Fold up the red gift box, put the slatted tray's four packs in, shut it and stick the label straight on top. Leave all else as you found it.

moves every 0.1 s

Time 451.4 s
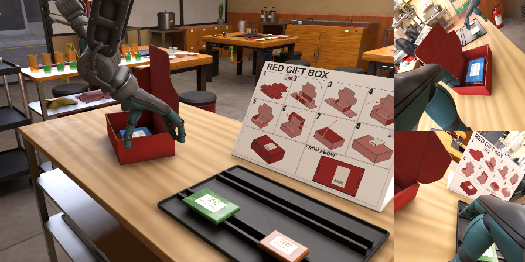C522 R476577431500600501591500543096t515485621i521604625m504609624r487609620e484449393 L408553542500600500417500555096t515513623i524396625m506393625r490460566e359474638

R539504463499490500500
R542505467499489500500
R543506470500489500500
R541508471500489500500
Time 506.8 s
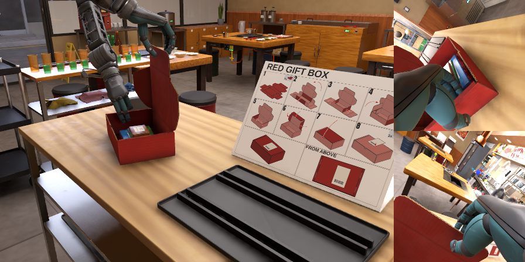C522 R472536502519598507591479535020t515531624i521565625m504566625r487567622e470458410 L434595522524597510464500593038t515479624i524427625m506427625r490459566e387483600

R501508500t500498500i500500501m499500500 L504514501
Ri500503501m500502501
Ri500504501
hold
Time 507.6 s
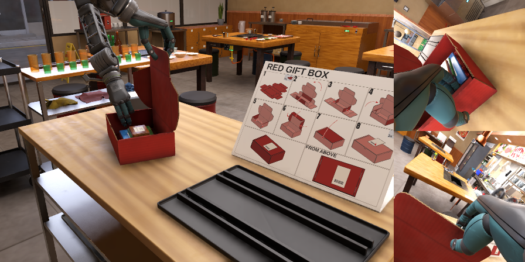C522 R473537502519598507591479535015t516532624i521561625m504561626r487562622e470459410 L435597522524596510464500593027t515474624i524432625m506433625r490459566e387485597

Rt499505500i500495500m500495500r500495500 Lt500497500i500505500m500505500
Ri500495500m500494500r500494500 Lt500497500i500505500m500505500
Rt500505500i500495500m500494500r500494500 Lt500496500i500505500m500505500
Rt500505500i500495500m500494500r500494500 Lt500496500i500505500m500505500
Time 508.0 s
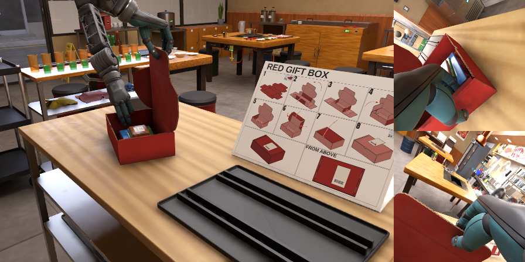C522 R473537502519598507591479535002t515537625i521555626m504554626r487554622e470459410 L435597522524596510464500593016t515470624i524439625m506439625r490459566e387485597

Rt500505500i500495500 Lt500496500i500505500m500505500
Rt500505498i500498499m500499499 Lt500496500i500505500m500505500
Rt501513495i500494497m500497498r501496498 Lt500496500i500505500m500505500
Rt502521491i499491495m500495496r501495498 Lt499496500i500506500m500501500
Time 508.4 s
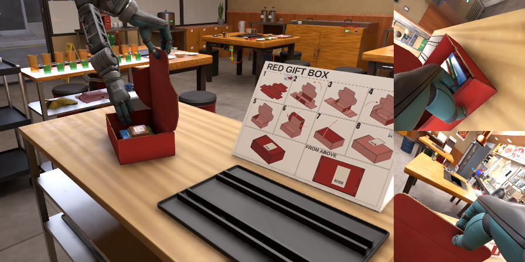C522 R473537502519598507591480536000t515538624i521552625m504553626r487553622e470459410 L435597522524596510464500593008t515466625i524444626m506444626r490459566e387485597

Rt503521491i499490496m500494497 Lt500497499i499502499m500502499
Rt502521491i499490496m501493497 Lt501489496i498505497m500505497r500500498
Lt502482493i498508496m499509495r500500497
Lt502480492i498510496m499510495
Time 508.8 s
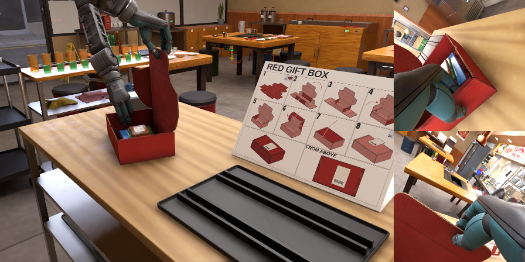C522 R473537502519598507591480536000t515539624i521552625m504552625r487553622e470459410 L435598522524596510464500593005t515464624i523444625m506444625r490459564e387485597

R499500500501500499500 Lt502481493i498511496m499510495r500500497
R489502496503500495500 Lr500500497
R479504492504500490500
R481505493506500486500 L499500500i498510496r500500497
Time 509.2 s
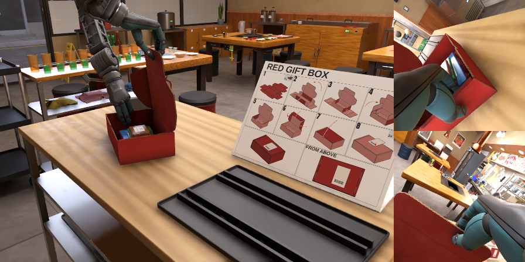C522 R468538500529595511588469535000t515539624i521552625m505552625r487553622e466460410 L435598522524597510464500593004t515464624i523445625m506445625r490459561e387485597

R491505497507501483500
R496506499507500482500 Lr500499497
R497508500507500482500r501494497
R497510500508500482500
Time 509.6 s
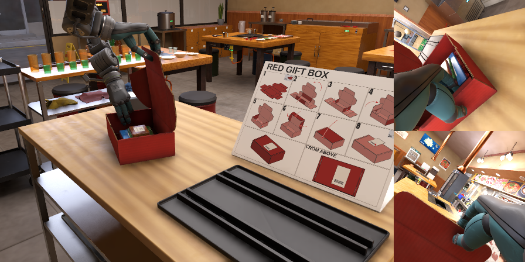C522 R467538500553583520577444530000t515540623i521553625m505553626r487554623e459464413 L435598522524596510464500593004t515464624i524445625m506445625r490458557e387485597

R498513500508500482500 Lr500499498
R500516501507500483500i499488495r501494498e490520520
R503518502507500483500
R505522503507500482500
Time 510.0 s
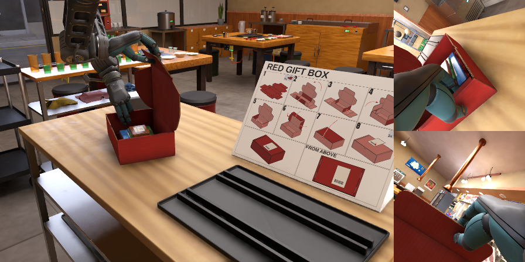C522 R468541500570566527562425524000t514543622i522555626m504555627r486556623e454471420 L435598522524596510464500593004t515464624i524445625m506445625r490458556e387485597

R505525502507500482500
R507526503507500483500e481524534
R508527504507500483500e475523539
R510530505506500485500e476522546
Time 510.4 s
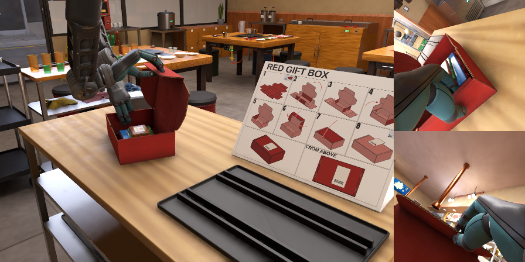C522 R471551501586539533536408514000t515541624i522554626m505555626r487554623e446481434 L435598522524596510464500593004t515464624i524445625m506445625r490458556e387485597

R513530506505500489500t503520491i498488495m500492496r501496498e482520551
R509520505503500495500e490512535
R499509501500500501500
R486494495497500508500
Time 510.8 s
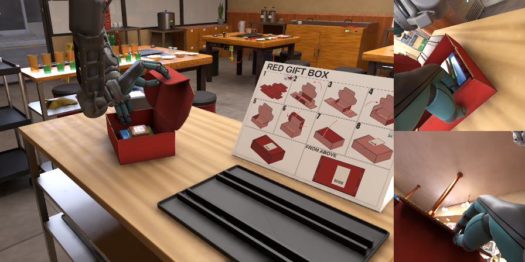C522 R474556503589529535527404510002t514540624i520556626m504558627r487555623e442486448 L435598522524596510464500593004t515464624i524445625m506445625r490458556e387485597

R475481491495500513500
R469476489494500517500
R473478490493500518500
R483485494495500513500
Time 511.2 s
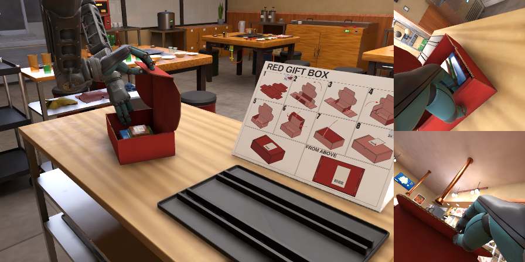C522 R462547498580551531548414519000t514541623i520554626m504555626r487554623e438475429 L435598522524596510464500593004t515464624i524445625m506445625r490458556e387485597

Rt503521491r501497499
R499499501
hold
Rt502516493i500490496m500493497r500497499 Lt503478491i498511495m499510495r500499500
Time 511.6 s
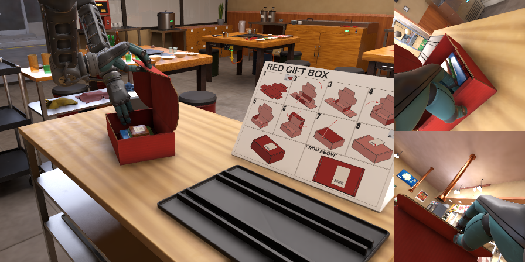C522 R462546498579553530549415520000t514541623i520554626m504555626r487555623e438473426 L435598522524596510464500593004t515464624i524445625m506445625r490458556e387485597

R496499499t501506498i500496499m500497499r500499500 L500502500t504469485i497515493m499514492
R491496497t500499500i500501500m500501500r500501500 L499504500t504468485i496516493m499515492
R485491494t500497500i499503500m501503500r500503500 L499505501t504468484i496516493m499515492
R481487489500499501500t500496500i499505500m500505500r500504500e499491489 L499507501
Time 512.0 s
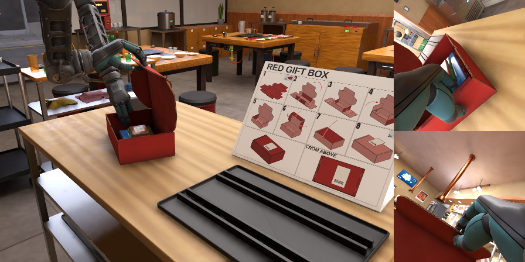C522 R457544496579553531550415519003t514539623i520557626m504557626r487557623e436472425 L435598522525596509464500593003t515464624i523446625m507445624r490457556e387485597

R485488478497496506500t501484500i500515499m500515499r501516499 L499509501
R495491468493492510500t501473501i500520500m500520499r501522499 L499511501i497516493m498516492
R501494463492489513500t501465501i501528501m500530500r500534499
R504496463492489513500t501465500i501533500m500535500r500533500
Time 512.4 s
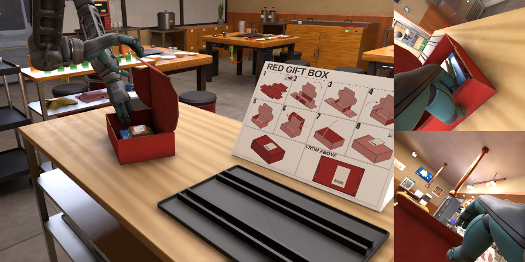C522 R454541483565567534559426533063t515507625i520584627m504585627r487587623e443461412 L435598522525596509464500593003t515465624i524447624m507447624r490457556e386486596

R504497464492489513500i501525499r500521499e540468472
R504497465492489513500t500487498m500515499r500512499e550472480
R507497467491489513500i500505498m500505499r500507499e556475487
R509499469490489512500i500503499e554476493
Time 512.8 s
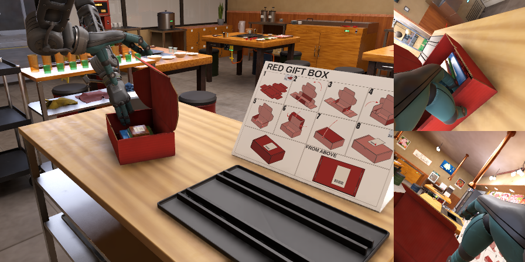C522 R456541469545582534564443552096t515488623i521602625m504606626r487606622e463449403 L435598522525596509464500593003t515466624i524448624m507448624r490457556e386485596

R511501472490488510500e549476497
R513502475489488509500e547477501
R516503479488488509500e545477504
R517504482488488508500
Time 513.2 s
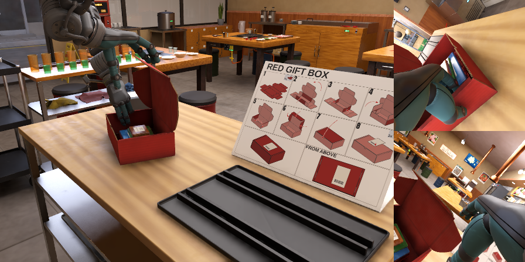C522 R461542459528593526560462571096t515488623i521605624m504606625r487607622e483439403 L435598522525596509464500593003t515466624i524448624m507448624r490457556e386486596

R517505483488487507500 L498510503500501501500
R518505485488487507500
R519505486488487507500
R518506486488487507500
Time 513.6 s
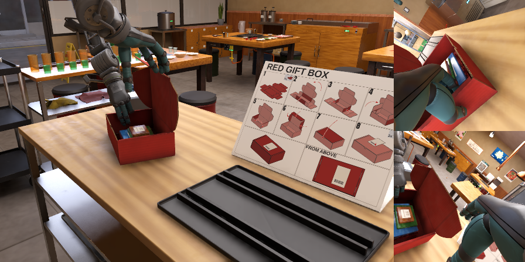C522 R468545453514598513547482586096t515488623i521605624m504606625r487607622e497429407 L435598522525597509464501593003t515466624i524448624m507448624r490457556e387485596

R518506485488487507500
R518506485488487506500
R519507486488487506500
R519508487489486506500
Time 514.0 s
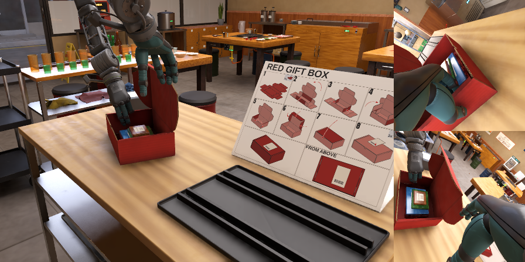C522 R476548446504600498530501595096t515488623i521605624m504606625r487607622e507421411 L435598522525597509464501593003t515466624i524448624m507448624r490457556e387485596

R521511490491484506500
R522513492494483506500
R524515496499483504500
R523517499503483503500
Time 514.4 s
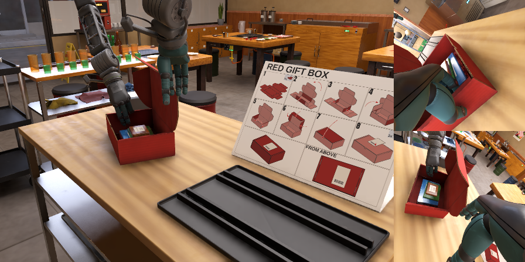C522 R485554444499600492505508600096t515488623i521605624m504606625r487607622e511418414 L435598522525597509464501593003t515466624i524448624m507448624r490457556e387485596

R522519503507483502500
R522519505509484502500
R520519506510485502500
R521519507510485502500
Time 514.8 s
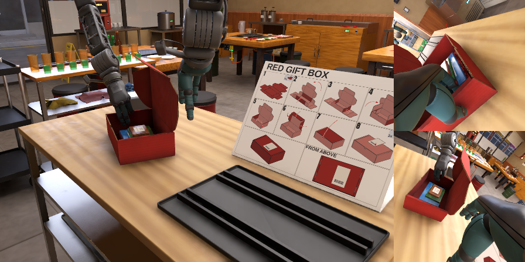C522 R495562447497600505482494598096t515488623i521605624m504606625r487607622e507425412 L435598522524597509464501593003t515466624i524448624m507448624r490457556e387485596

R520519506510484502500
R520519505510484501500
R513513503507489501500
R504506501
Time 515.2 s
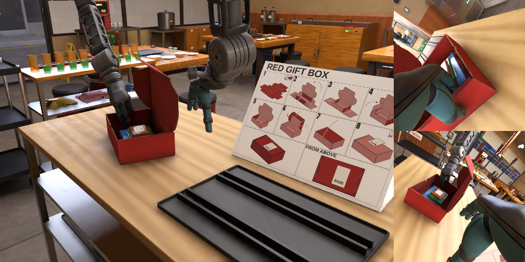C522 R502568450494598517465482592096t515488623i521605624m504606625r487607622e503438413 L435598522524597509464501593003t515466624i524448624m507448624r490457556e387485596

hold
hold
R500499499
hold
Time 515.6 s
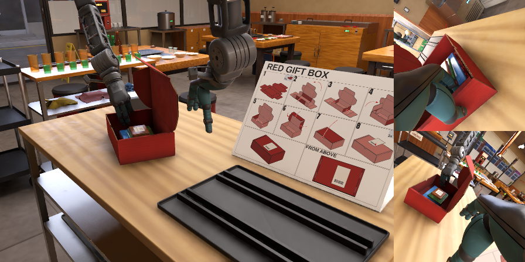C522 R502569450494598516465483592096t515488623i521605624m504606625r487607622e503438414 L435598522525597509464501593003t515466624i524448624m507448624r490457556e387485596

hold
R500499498
hold
hold
hold
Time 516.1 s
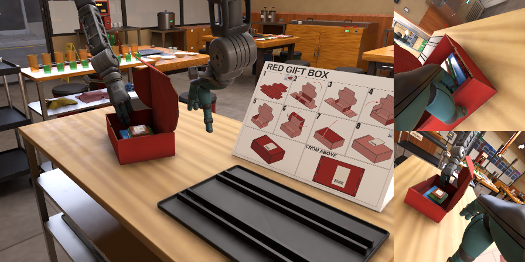C522 R502568449494598516465483592096t515488623i521605624m504606625r487607622e503438414 L435598522525597509464501593003t515466624i524448624m507448624r490457556e387485596

R495503512501498501500
R489506523502497501500
R482506521502497501500
R477504507501498501500
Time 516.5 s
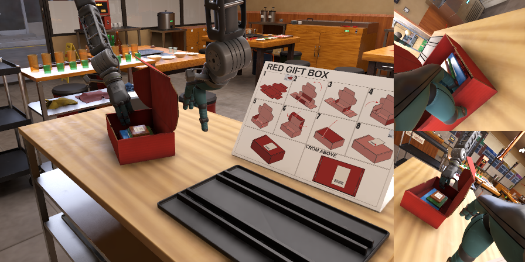C522 R499570456493598518462480591096t515488623i521605624m504606625r487607622e503440414 L435598522525597509465501593003t515466624i524448624m507448624r490457556e387485596

R473504496
R472505489501500500500
R470506490
R469507493
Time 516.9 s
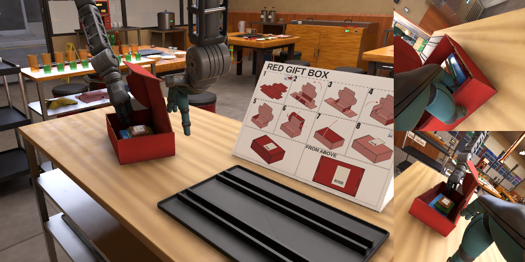C522 R486572454492598519462479590096t515488623i519605624m504606625r487607622e499442413 L435598521524597509464501593003t515466624i524448624m507448624r490457556e387485596

R469507500
R469505508500502500500i503501500
R473501516500506500500i504501500
R478498520500511500500
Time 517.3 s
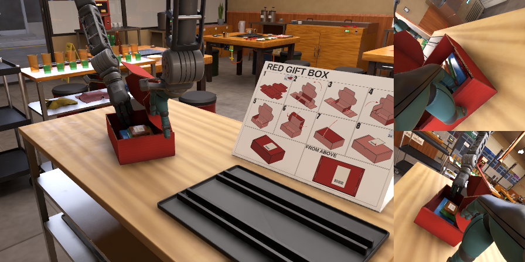C522 R475574457493598520466479592096t515488623i520604625m504606625r487607622e495444411 L435598521524597509464501593003t515466624i524448624m507448624r490457556e387485596

R484496520500514500500i503502499
R489494517500516500500i501502499
R493494515500517500500i499501500
R493495514500518500500m501504499
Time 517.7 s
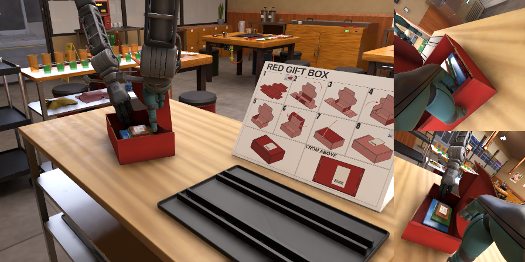C522 R470572464497598520487479597096t515488623i522604625m503603626r487607622e488444407 L435598521524597509465501593003t515466624i524448624m507448624r490457556e387485596

R494496513500518499500i499502499m501505499
R495497511500515499500m501505499
R502499503501503500500m501505499
R509500494501490500500m501505499
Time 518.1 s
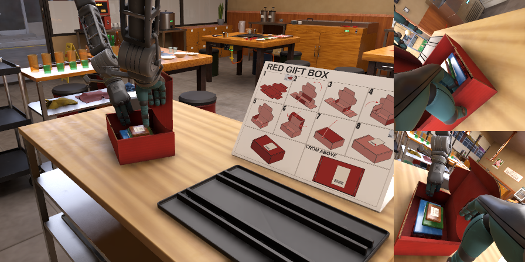C522 R468571467500598521505479598096t515488623i522605624m504606626r487607622e480445404 L435598521525597509465501593003t515466624i524448624m507448624r490457556e387485596

R514501489500483499500
R514501488500481500500m500503499
R517501487500481500500
R523500487500481500500
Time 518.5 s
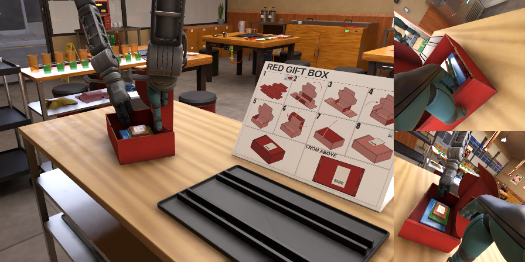C522 R474571462496598521479479595096t515488623i521605624m505608625r487607622e492443409 L435598521525597509464501593003t515466624i524448624m507448624r490457556e387485596

R528499487499482501500m499501500
R530499488499483501500m499500500
R519499491499489500500m499498500
hold
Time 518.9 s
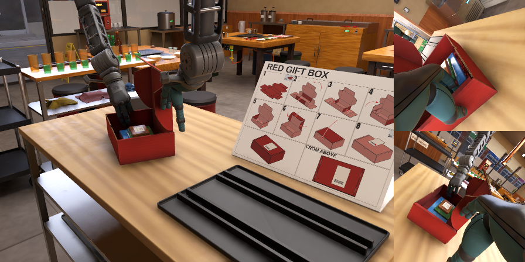C522 R485571458492598519458479588096t515488623i521605624m504608625r487607622e500441413 L435598521525597509464501593003t515466624i524448624m507448624r490457556e387485596

Rm500498501
hold
hold
R500500499
R500499500500502500500t500511501i500491501m500488499r500488500 L498508503t502482494i498507497m498507497
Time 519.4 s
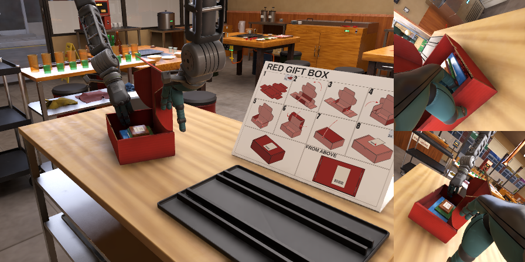C522 R485571458491598519458479588096t515488623i521605624m504606626r487607622e500441413 L435598521524597509464501593003t515466624i524448624m507448624r490457556e387485596

R501498500499506500500m500488499 L499504503t500501500i500501500m500501500
R501497501498510500500t500511501i500489501m500488500r500489500 L497498502t500502500i500498500m501498500
R502496502498511500500t500513500i500487500m500487500r500489500 L495490501t500504500i500496500m501496500
R501495502498511500500t500512500i500487500m500488500r500488500 L491480499t500509500i501490500m501487500r500501502
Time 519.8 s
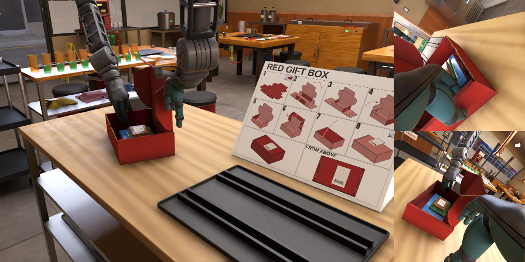C522 R485569458493598517469481593073t515502625i521591625m504591625r488592622e500439412 L434596522524597509465500594009t515469624i524444625m508444624r490457556e388485599

R501496502498510500500t500504500i500498500m500499500r500494500 L490473497t500520500i501479500m500479499r500501505e502489519
R501496502498510500500t501516499i499492500m500496500r500496500 L487471500500499500500t500518500i499475500m499475500r500501505e499487523
R501497502498511500500t500504500i500497500m500498500r500498500 L485469507499499501500i499482500m498484501r500501505
R501497502498511500500t501514499i500490500m500494500 L481473521499498502500t500504500i499492500r500501505
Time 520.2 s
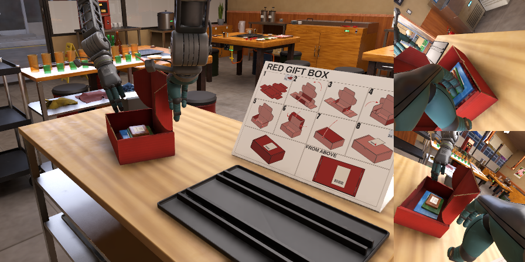C522 R486567459496599515486485598051t515516624i521581625m504583625r488584622e499437410 L427582523523597509464500593055t515488624i524418625m507418625r490458562e387479609

R502496502499511500500t499495500i500501500m500499500 L479478536498497503500r500501504
R501496502499510500500 L477483546498495503500r500501503
R501497502498510499500 L478484550497495504500
R501496502498511499500 L487483546497492504500
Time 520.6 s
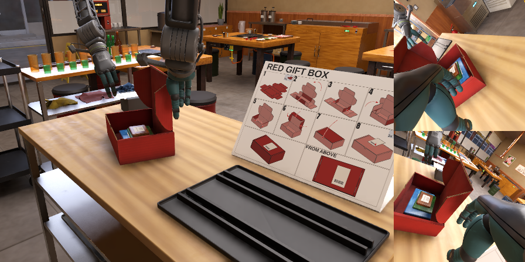C522 R486566459498599513499487599054t515513624i521582625m504582625r488583622e497435408 L419576540518598507458501591056t515489624i524417625m506418625r490460566e376469624

R502496502498511500500 L504481541496488505500
R502496501498510500500 L517482531495484506500
R502496502498510500500 L527483524496482506500e507484512
R501496501498511500500e498497498 L529484518496481506500
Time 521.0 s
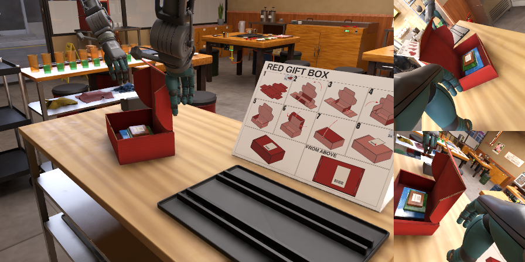C522 R487564460499599510517490598055t515512624i521582625m504582625r488583622e494433406 L425567555507600504437502578056t515489624i524417625m506418625r490460566e373460632

R502496502498511500500e502497500 L531484515496482505500
R503496502498510499500e502497500 L530486512497481504500
R501496502498510499500e503497501 L529488504497481502500
R501496501498511500500e504498502 L526492496497481500500
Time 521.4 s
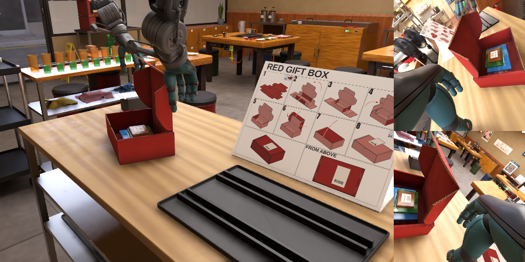C522 R488562461501600507532493595055t515512624i521582625m504582625r488583622e495431406 L438562558501600500418501558056t515489624i524417625m506418625r490460566e375458633

R503496502498511500500e505498502 L525494491498481499500
R502496500498510500500e505498502 L524496487499481498500
R502496501498510500500e506498503 L524496485500481497500
R501497501498508500500e505499503 L518497488500485498500
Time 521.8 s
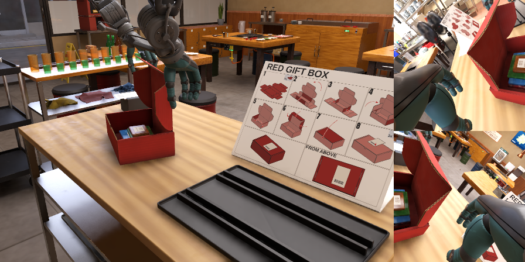C522 R489560461501600504546496589055t515512624i521582625m504582625r488583622e498430407 L448560553503600499406504533056t515489624i524417625m506418625r490460566e372467625

L509498495500492499500
hold
R499500500500501500500
R500500500
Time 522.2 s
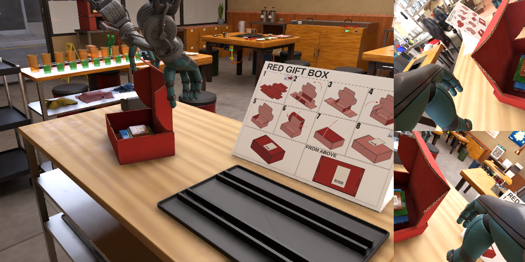C522 R489560461502600503548496588055t515512624i521582625m504582625r488583622e498430407 L450559553504600499404504529056t515489624i524417625m506418625r490460566e372469623

hold
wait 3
R500501501
R500501502
hold
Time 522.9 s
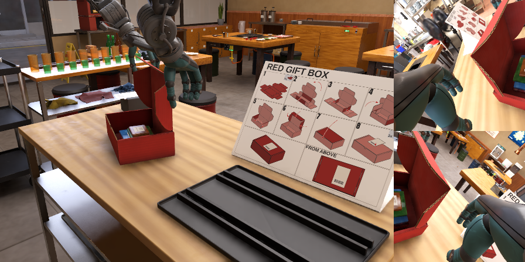C522 R489560462502600503548496588055t515512624i521582625m504582625r488583622e498431407 L450559553504600499404504529056t515489624i524417625m506418625r490460566e372469623

hold
hold
R494500516 L508501483
R488500533499499500500 L515501467500500501500
